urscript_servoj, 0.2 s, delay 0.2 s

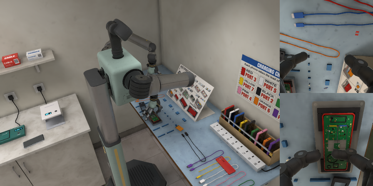R joints 75 -3 -116 107 -70 -20 16, 285 49 890, -1 -1 -100, -100 -6 1, 16, tips 0 -18 129, 23 99 132, 0 16 131, -23 103 129. L joints 103 60 -125 115 -66 -5 -38, 438 339 992, 0 1 -100, 100 -1 0, 64, tips 0 41 140, 23 -101 130, 0 -40 141, -23 -103 129. Torso joints 882. Base. Camera -286 -1141 2066, 29 75 -59, 90 -43 -10
servoj([1.3174, -0.0511, -2.0204, 1.8601, -1.2215, -0.3575, 0.2766]) # right
rq_move(222) # right
set_thumb([0.000, -0.018, 0.129]) # right
set_index([0.023, 0.099, 0.132]) # right
set_middle([0.000, 0.016, 0.131]) # right
set_ring([-0.023, 0.103, 0.129]) # right
servoj([1.7968, 1.0551, -2.1883, 2.0113, -1.1448, -0.0823, -0.6705]) # left
rq_move(126) # left
set_thumb([0.000, 0.041, 0.140]) # left
set_index([0.023, -0.101, 0.130]) # left
set_middle([0.000, -0.040, 0.141]) # left
set_ring([-0.023, -0.103, 0.129]) # left
set_torso([0.882])
set_base([0.000, 0.000, 0.0000])

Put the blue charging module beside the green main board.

servoj([1.4137, -0.0335, -2.0426, 1.6193, -1.1125, -0.1613, -0.2561]) # right
rq_move(255) # right
set_thumb([0.000, -0.009, 0.124]) # right
set_middle([0.000, 0.002, 0.124]) # right
set_ring([-0.023, 0.097, 0.133]) # right
servoj([1.7971, 1.0565, -2.1884, 2.0120, -1.1449, -0.0825, -0.6714]) # left
rq_move(127) # left
set_index([0.023, -0.102, 0.130]) # left
set_middle([0.000, -0.041, 0.141]) # left
set_base([0.000, 0.000, 0.0002])
